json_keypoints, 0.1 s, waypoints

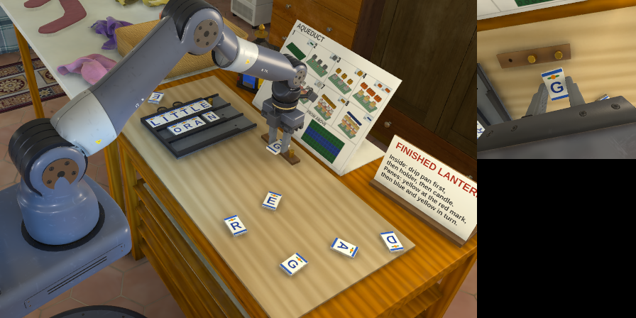R 651 -69 74, -1 -1 -100, -1 -100 1, 34. Base. Camera -189 -713 878, 56 53 -64, 72 -69 6
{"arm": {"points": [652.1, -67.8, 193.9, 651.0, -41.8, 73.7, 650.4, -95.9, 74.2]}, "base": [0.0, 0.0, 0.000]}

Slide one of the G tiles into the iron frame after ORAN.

{"arm": {"points": [658.3, -19.2, 193.9, 654.1, -9.0, 74.0, 659.5, -29.4, 73.9]}, "base": [-0.1, -0.2, 0.000]}
